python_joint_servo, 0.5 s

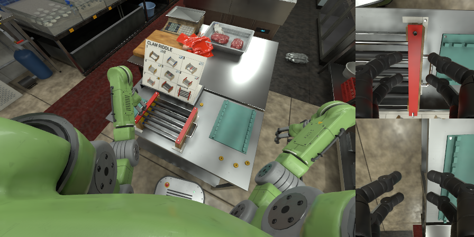R joints 35 -9 75 45 122 145 11, 440 -452 167, 0 0 -100, 24 97 0, 36, tips 19 -26 146, 18 26 147, -18 25 146, -18 -25 147. L joints 21 -20 75 61 119 149 -6, 455 337 161, 3 0 -100, 24 97 1, 35, tips 18 26 147, 18 -25 146, -18 -26 147, -18 26 147. Torso joints 765. Base. Head 13 60. Camera 98 15 787, 49 11 -87, 23 -97 0
right.servo_j([0.617, -0.159, 1.310, 0.792, 2.136, 2.524, 0.197])
right.gripper.move(0.036)
right.move_thumb(0.019, -0.026, 0.146)
right.move_index(0.018, 0.026, 0.147)
right.move_middle(-0.018, 0.025, 0.146)
right.move_ring(-0.018, -0.025, 0.147)
left.servo_j([0.366, -0.356, 1.306, 1.056, 2.084, 2.608, -0.104])
left.gripper.move(0.035)
left.move_thumb(0.018, 0.026, 0.147)
left.move_index(0.018, -0.025, 0.146)
left.move_middle(-0.018, -0.026, 0.147)
left.move_ring(-0.018, 0.026, 0.147)
torso.move(0.765)
base.move(0.000, 0.000, 0.000)
head.move(0.228, 1.045)

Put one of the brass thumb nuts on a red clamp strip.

right.move_thumb(0.019, -0.025, 0.147)
right.move_ring(-0.018, -0.026, 0.147)
left.servo_j([0.367, -0.357, 1.359, 1.017, 2.048, 2.650, -0.139])
left.move_thumb(0.018, 0.025, 0.147)
left.move_index(0.018, -0.026, 0.146)
head.move(0.226, 1.042)
